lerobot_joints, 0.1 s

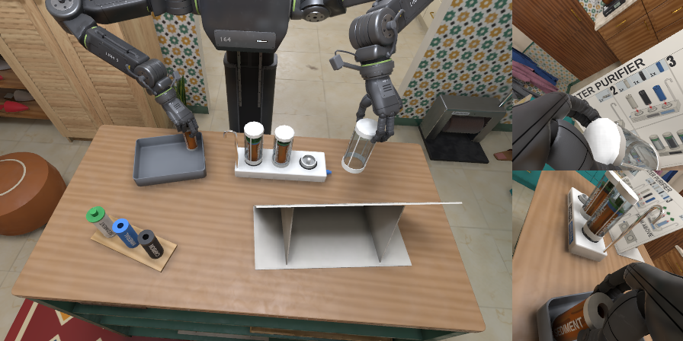R joints 89 73 -116 138 56 -37 21, 362 -167 90, 0 0 -100, 58 82 0, 31, tips 12 16 104, 19 60 105, 4 59 105, -9 36 47, -18 35 43. L joints 144 55 -138 111 79 -69 78, 532 314 307, 0 0 -100, -89 -46 0, 49, tips 13 -8 105, 20 -70 105, 5 -70 105, -8 -36 47, -18 -35 43. Torso joints 740. Base. Camera 1012 85 775, -59 -3 -80, -6 100 2
{"right_j1.pos": 89.2, "right_j2.pos": 73.3, "right_j3.pos": -116.0, "right_j4.pos": 137.5, "right_j5.pos": 56.4, "right_j6.pos": -36.9, "right_j7.pos": 20.7, "right_grip.pos": 38, "right_thumb_x.pos": 11.8, "right_thumb_y.pos": 15.8, "right_thumb_z.pos": 104.4, "right_index_x.pos": 19.3, "right_index_y.pos": 59.5, "right_index_z.pos": 105.5, "right_middle_x.pos": 4.4, "right_middle_y.pos": 58.5, "right_middle_z.pos": 105.4, "right_ring_x.pos": -8.9, "right_ring_y.pos": 35.7, "right_ring_z.pos": 47.2, "right_little_x.pos": -18.2, "right_little_y.pos": 34.8, "right_little_z.pos": 43.1, "left_j1.pos": 143.6, "left_j2.pos": 55.2, "left_j3.pos": -138.2, "left_j4.pos": 110.7, "left_j5.pos": 79.0, "left_j6.pos": -69.3, "left_j7.pos": 78.3, "left_grip.pos": 61, "left_thumb_x.pos": 13.2, "left_thumb_y.pos": -7.9, "left_thumb_z.pos": 104.6, "left_index_x.pos": 20.3, "left_index_y.pos": -69.8, "left_index_z.pos": 105.0, "left_middle_x.pos": 5.3, "left_middle_y.pos": -69.8, "left_middle_z.pos": 105.5, "left_ring_x.pos": -8.4, "left_ring_y.pos": -35.8, "left_ring_z.pos": 46.8, "left_little_x.pos": -18.3, "left_little_y.pos": -35.0, "left_little_z.pos": 43.1, "t1.pos": 739.6, "forward.pos": 0.0, "left.pos": 0.0, "turn_left.pos": 0.0}

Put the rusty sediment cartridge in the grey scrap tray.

{"right_j1.pos": 88.4, "right_j2.pos": 73.1, "right_j3.pos": -116.1, "right_j4.pos": 137.2, "right_j5.pos": 55.2, "right_j6.pos": -36.5, "right_j7.pos": 21.2, "right_grip.pos": 20, "right_thumb_x.pos": 14.9, "right_thumb_y.pos": 47.6, "right_thumb_z.pos": 93.5, "right_index_x.pos": 17.8, "right_index_y.pos": 43.6, "right_index_z.pos": 101.3, "right_middle_x.pos": 4.4, "right_middle_y.pos": 42.8, "right_middle_z.pos": 99.2, "right_ring_x.pos": -9.0, "right_ring_y.pos": 35.9, "right_ring_z.pos": 46.9, "right_little_x.pos": -17.7, "right_little_y.pos": 34.0, "right_little_z.pos": 43.7, "left_j1.pos": 143.6, "left_j2.pos": 55.2, "left_j3.pos": -138.2, "left_j4.pos": 110.7, "left_j5.pos": 79.0, "left_j6.pos": -69.4, "left_j7.pos": 78.3, "left_grip.pos": 43, "left_thumb_x.pos": 15.1, "left_thumb_y.pos": -40.8, "left_thumb_z.pos": 96.6, "left_index_x.pos": 18.7, "left_index_y.pos": -53.2, "left_index_z.pos": 102.8, "left_middle_x.pos": 5.1, "left_middle_y.pos": -52.9, "left_middle_z.pos": 100.9, "left_ring_x.pos": -8.5, "left_ring_y.pos": -35.5, "left_ring_z.pos": 46.9, "left_little_x.pos": -18.0, "left_little_y.pos": -35.1, "left_little_z.pos": 43.1, "t1.pos": 739.7, "forward.pos": 0.0, "left.pos": 0.1, "turn_left.pos": 0.0}
